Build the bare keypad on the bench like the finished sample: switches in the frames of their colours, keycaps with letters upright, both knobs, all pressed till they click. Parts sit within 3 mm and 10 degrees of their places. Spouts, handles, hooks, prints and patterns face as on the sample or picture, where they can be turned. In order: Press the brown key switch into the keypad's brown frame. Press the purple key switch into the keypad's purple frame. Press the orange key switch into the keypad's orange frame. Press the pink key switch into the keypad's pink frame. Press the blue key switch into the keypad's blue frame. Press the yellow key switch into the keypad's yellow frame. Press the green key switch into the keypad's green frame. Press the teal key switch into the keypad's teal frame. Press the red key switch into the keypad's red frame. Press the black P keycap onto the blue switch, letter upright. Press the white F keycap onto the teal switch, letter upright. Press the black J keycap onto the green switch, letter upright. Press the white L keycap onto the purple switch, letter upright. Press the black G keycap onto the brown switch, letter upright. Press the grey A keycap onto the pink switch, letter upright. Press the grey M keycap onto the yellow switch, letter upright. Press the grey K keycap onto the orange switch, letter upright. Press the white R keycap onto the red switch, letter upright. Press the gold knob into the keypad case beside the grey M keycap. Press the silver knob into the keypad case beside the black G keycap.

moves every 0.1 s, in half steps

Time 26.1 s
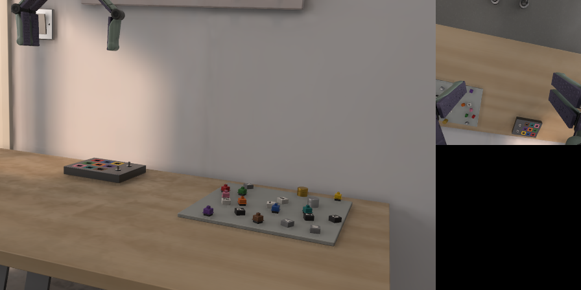C510 R443501435500600500401500515120e365467399

hold
B504501498
B515502492
B531504483
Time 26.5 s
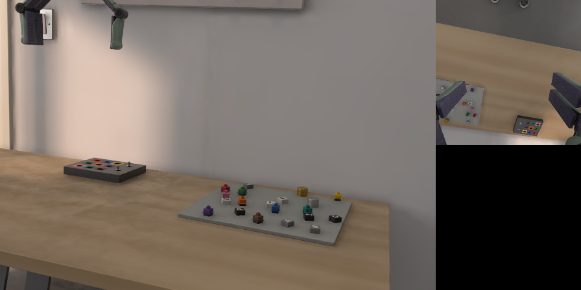C510 R445501438500600501401500516120e366467401

B545505475
B556506469
B561506466
B562506466
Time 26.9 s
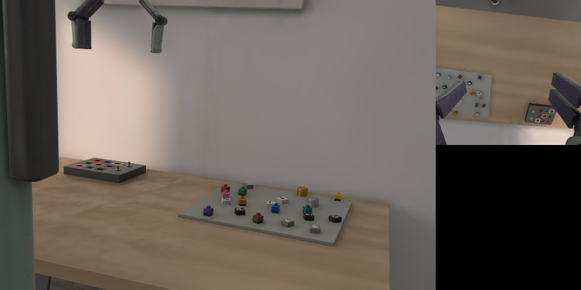C510 R459501458500600500403500525120e376467426

B558506468
B550506472
B538504479
B522502488
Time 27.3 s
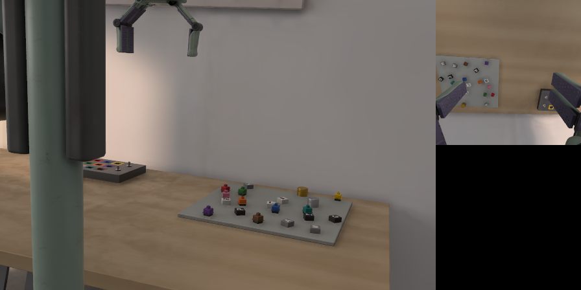C510 R471502474500600500405500531120e388467451

hold
hold
hold
hold
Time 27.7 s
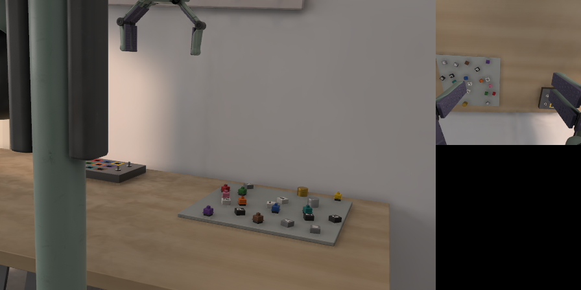C510 R473501474500600500405500532120e389467453

hold
hold
hold
R508510499500494500460
R520524499500488500460
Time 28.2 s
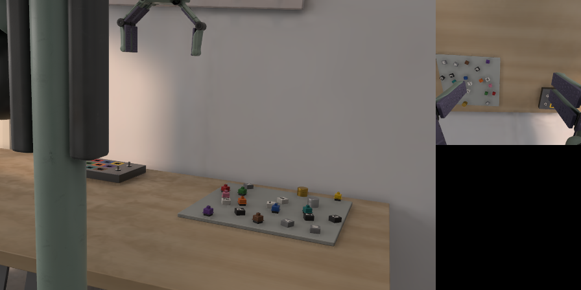C510 R473501475500600500405500532120e390467453

R539548495500476500460
R557568493500466500460e533518538
R572588491500456500460e547534556
R584602490500450500460e560544566
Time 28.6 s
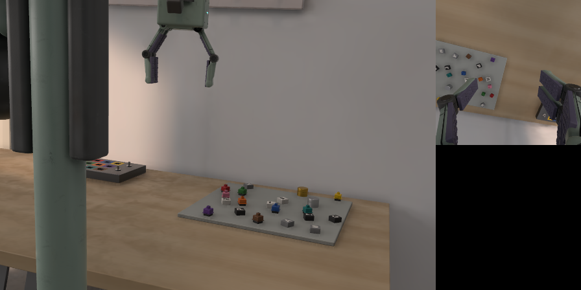C510 R484515473500600500400500509089e396470460

R586604491500448500460e567542563
R586602491500448498460e573552562
R588606489500446498460e578540552
R588608489502446498463e583528543
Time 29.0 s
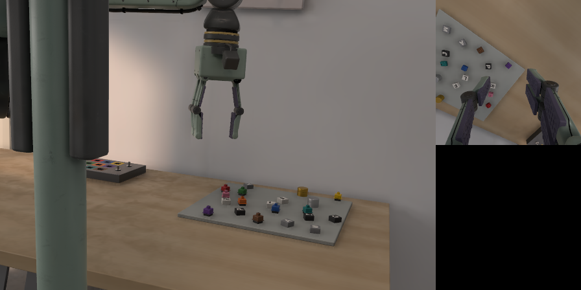C510 R502536471499600499404499472052e412479472

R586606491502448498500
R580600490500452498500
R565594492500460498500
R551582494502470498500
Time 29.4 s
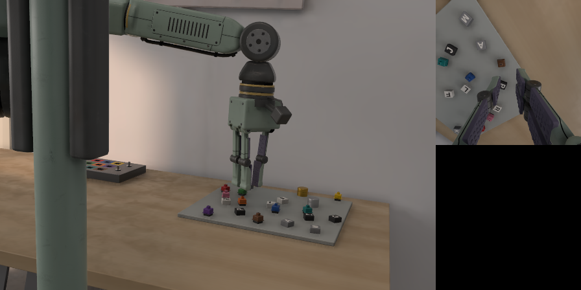C510 R518557469499600499419499442025e429484479

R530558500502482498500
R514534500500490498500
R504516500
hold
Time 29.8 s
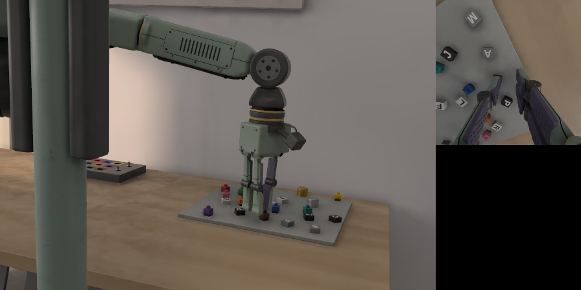C510 R522566469500600500425500434025e434488480

hold
hold
R505500509500510500500
R514500520500522500500
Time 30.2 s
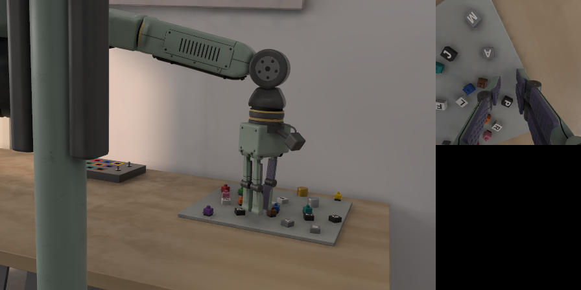C510 R522566469500600500424500435025e434488481

R526500535500538500500
R533500544500548500500
R529502540500542500500
R521506527502530500500
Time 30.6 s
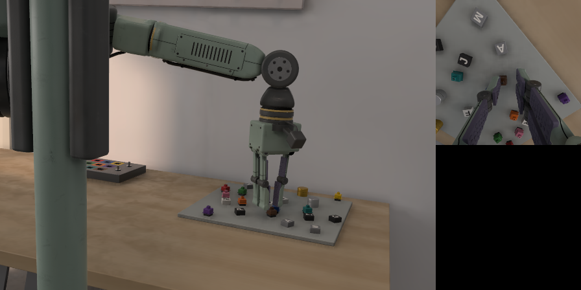C510 R528566477500600499408500460025e439491482

R510512513502516500500
R503516504
R500516500
R500512498
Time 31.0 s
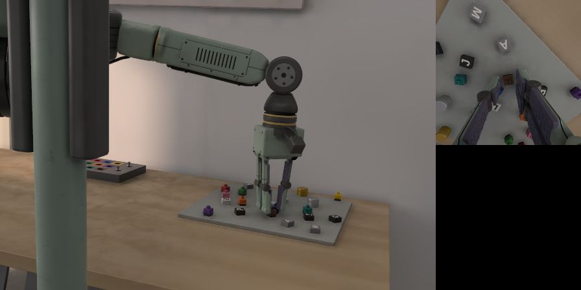C510 R529569479500600500406500467025e440493482

hold
R500502500
hold
hold
R500500500500484500500
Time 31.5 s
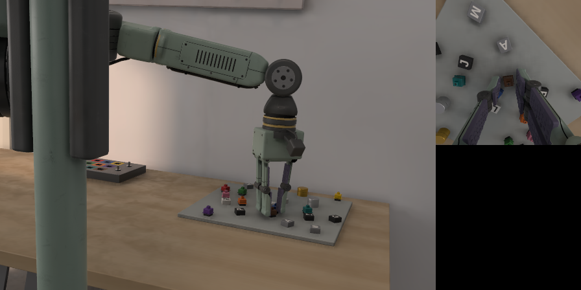C510 R529570479500600500406500467025e440493482

R498500502500472500500
R500500502500476500500
hold
hold
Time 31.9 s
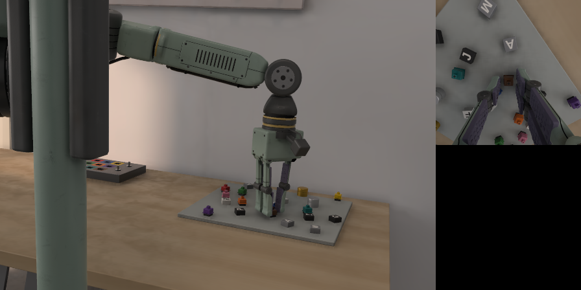C510 R529570479500600500411500454025e440493482

hold
R498500500500500500475
hold
R500500500
hold
